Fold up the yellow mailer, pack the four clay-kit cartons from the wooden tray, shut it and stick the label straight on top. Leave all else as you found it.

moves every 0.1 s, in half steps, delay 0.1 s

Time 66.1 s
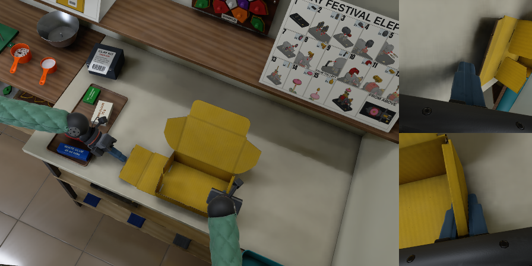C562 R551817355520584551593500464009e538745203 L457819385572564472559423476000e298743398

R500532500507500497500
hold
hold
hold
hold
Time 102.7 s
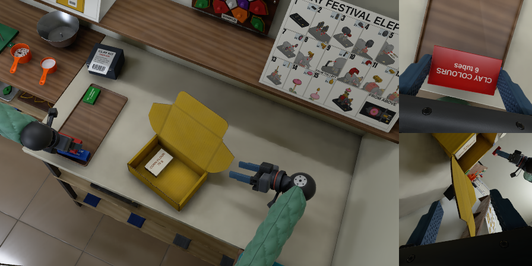C562 R552780364415536538448448432066e523761241 L408800389513593535594499466089e287717408

L599478497500516502500e597514525
L624486515500518500500e613510527
L637488528500520498500e620506524
L637486528500520498500
L638486526500522500500
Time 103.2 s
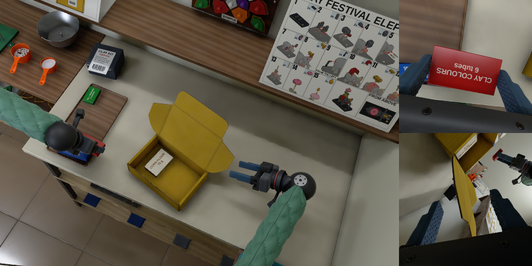C562 R553780365415536538448448432066e523761241 L437796391518593533588500452089e313719414

L633486521500520500500e619502508
L634490507500518498500e625504501
L628492487500514498500e625510492
L623498459e629520483
L617498437500504498500e632524473
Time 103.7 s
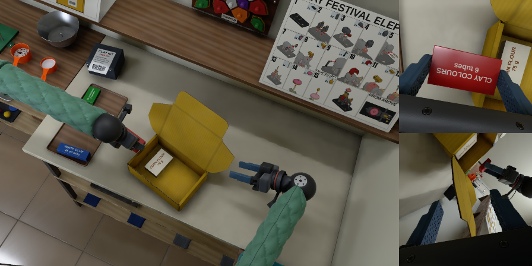C562 R553780364415536538448448432066e523761241 L471794393522593530580500439089e344721414

L611500419e630528463
L609500413e632528455
L607502410e631524449
L600502417e622522444
L564500445
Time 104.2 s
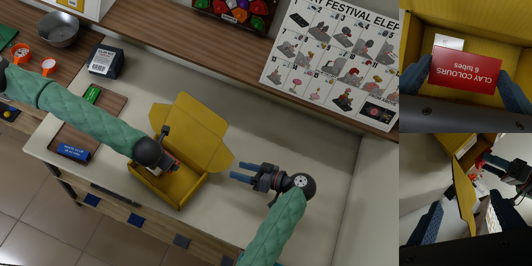C562 R553780364415536538448448432066e523761241 L501795372523593530579500439089e376727403

L522498478
hold
hold
hold
hold
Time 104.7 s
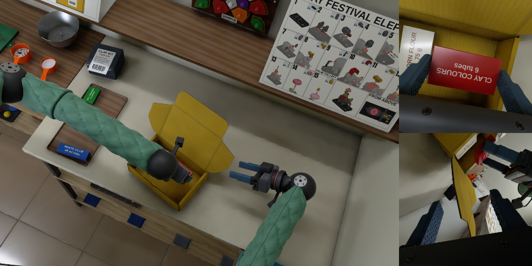C562 R552780364415536538448448432066e523761241 L506796368523593530579500439089e379728402

L500498500
hold
L498498501
hold
hold
